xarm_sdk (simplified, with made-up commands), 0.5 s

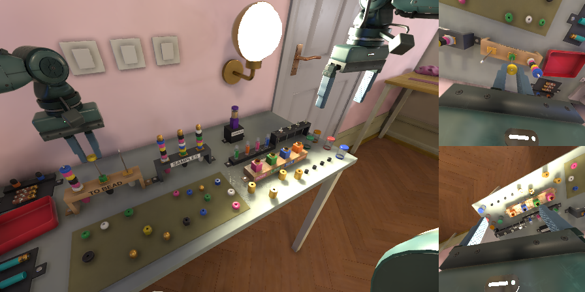R 439 -445 1032, 0 0 -100, 0 100 0, 110. L 548 177 921, 1 0 -100, -26 97 -1, 22. Base. Camera 113 -26 1208, 77 -24 -59, -30 -96 0
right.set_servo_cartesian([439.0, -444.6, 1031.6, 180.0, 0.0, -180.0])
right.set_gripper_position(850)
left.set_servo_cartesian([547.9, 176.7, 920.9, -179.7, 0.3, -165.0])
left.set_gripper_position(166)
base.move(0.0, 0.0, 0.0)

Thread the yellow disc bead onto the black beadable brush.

right.set_servo_cartesian([439.0, -444.5, 1031.5, 180.0, 0.0, -180.0])
left.set_servo_cartesian([549.0, 176.9, 859.9, -179.6, 0.3, -165.0])
left.set_gripper_position(282)
base.move(0.0, 0.1, 0.0)
